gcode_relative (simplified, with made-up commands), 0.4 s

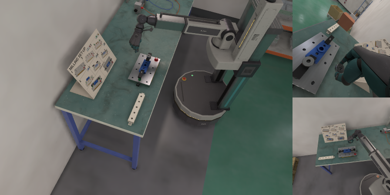R 743 141 131, -1 -1 -100, 38 92 -1, 9, tips 14 26 122, 15 67 123, 7 32 70, -7 29 64, -17 31 57. Base. Camera 788 1432 1415, -7 -55 -83, -100 2 7

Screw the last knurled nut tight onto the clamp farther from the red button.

G91 G1 X-22.6 Y101.6 Z-4.6 A-0.2 B-0.1 C7.6 S0.0
